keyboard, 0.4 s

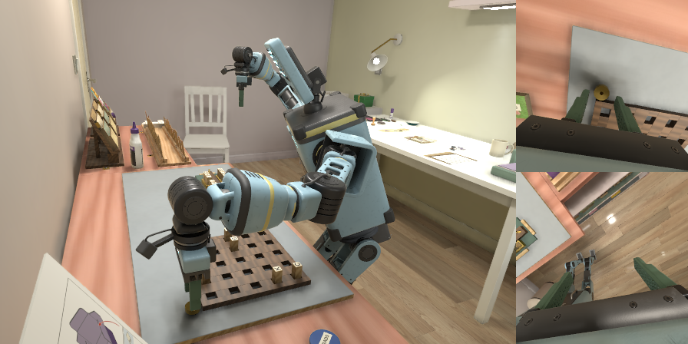R -67 252 1616, 0 100 0, -3 0 100, 110. L -110 473 561, 0 100 0, -36 0 93, 46. Base. Camera 1509, 2 35 94, 100 -4 0

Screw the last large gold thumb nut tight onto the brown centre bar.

L> a1 f6 s1 q13
